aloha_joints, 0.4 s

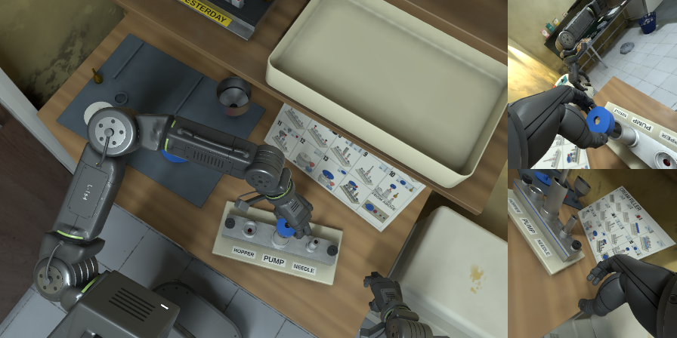R joints 120 87 -117 115 102 -56 -15, 453 -338 127, 0 0 -100, 77 64 0, 33, tips 13 17 104, 20 62 105, 5 62 105, -8 34 55, -18 32 50. L joints 119 18 -103 93 134 -52 -28, 442 -88 236, 0 0 -100, 5 100 0, 40, tips 13 -12 104, 20 -64 105, 5 -64 105, -9 -36 47, -18 -35 42. Torso joints 724. Base. Camera 182 -125 1251, 29 17 -94, 60 -79 5
[2.074, 0.308, -1.797, 1.622, 2.330, -0.905, -0.488, 0.49, 0.013, -0.012, 0.104, 0.020, -0.064, 0.105, 0.005, -0.064, 0.105, -0.009, -0.036, 0.047, -0.018, -0.035, 0.042, 2.087, 1.524, -2.036, 2.002, 1.776, -0.977, -0.269, 0.41, 0.013, 0.017, 0.104, 0.020, 0.062, 0.105, 0.005, 0.062, 0.105, -0.008, 0.034, 0.055, -0.018, 0.032, 0.050, 0.724, 0.000, 0.000, 0.000]

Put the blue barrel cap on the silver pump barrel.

[2.041, 0.306, -1.836, 1.648, 2.309, -0.852, -0.494, 0.31, 0.014, -0.031, 0.101, 0.019, -0.055, 0.104, 0.005, -0.055, 0.103, -0.009, -0.036, 0.047, -0.018, -0.035, 0.042, 2.087, 1.524, -2.035, 2.002, 1.776, -0.977, -0.269, 0.41, 0.014, 0.016, 0.104, 0.020, 0.062, 0.105, 0.006, 0.062, 0.105, -0.008, 0.034, 0.055, -0.017, 0.032, 0.050, 0.724, 0.000, 0.000, 0.000]
